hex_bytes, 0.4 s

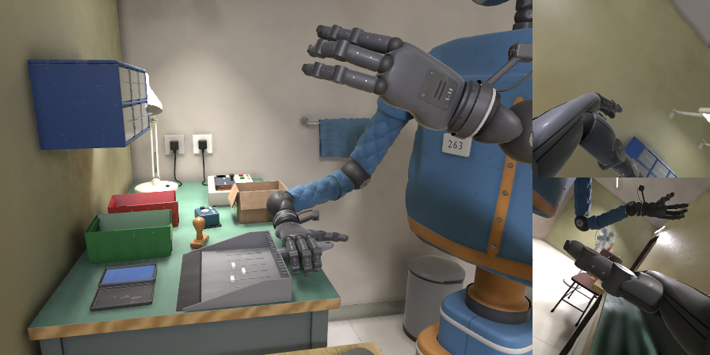R 91 397 733, 15 83 -53, 10 -55 -83, 38, tips 122 29 45, 27 81 105, 6 85 111, -16 79 105. L 108 -31 494, -62 -11 78, 70 38 61, 96, tips 17 13 122, 29 -106 124, 6 -107 125, -18 -107 121. Camera 394, 0 23 97, 100 0 0

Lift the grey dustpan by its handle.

8047F4811808806804A5E8008008007F97AD8318007A482C80C79E82E800800800800800800000800800800800800800800800800800800800
